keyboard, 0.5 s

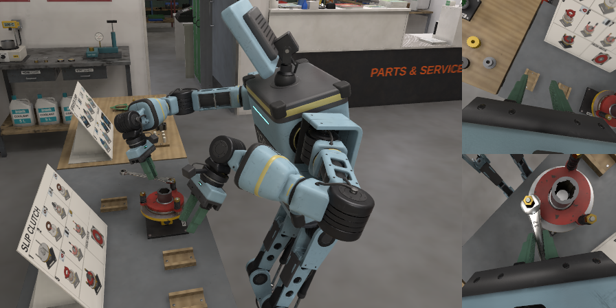R -268 707 1257, 35 93 -10, -29 0 -96, 18. L -95 601 829, -46 86 -22, -44 0 90, 45. Base. Camera 855, 1 44 90, 100 -2 0

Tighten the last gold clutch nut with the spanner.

R> d7 w1 x17
